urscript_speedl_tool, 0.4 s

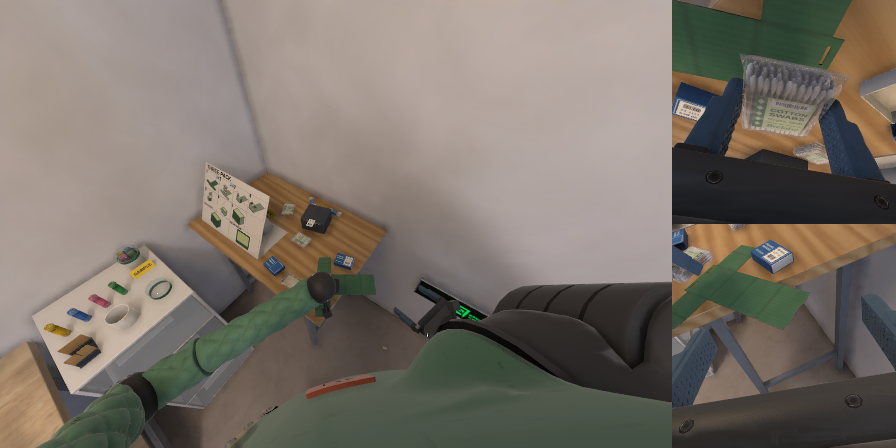R 241 708 300, -55 36 75, 80 -4 60, 110. L -49 779 392, -2 88 48, -100 -3 0, 57. Base. Camera 1699, 0 75 67, 100 0 0

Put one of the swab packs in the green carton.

speedl(in_tool([0.000, -0.001, -0.001, 0.00, 0.00, 0.00]), a=5) # right
rq_move(0) # right
speedl(in_tool([-0.013, 0.003, 0.067, 0.00, 0.00, 0.00]), a=5) # left
rq_move(135) # left
set_base([0.000, 0.000, 0.000])
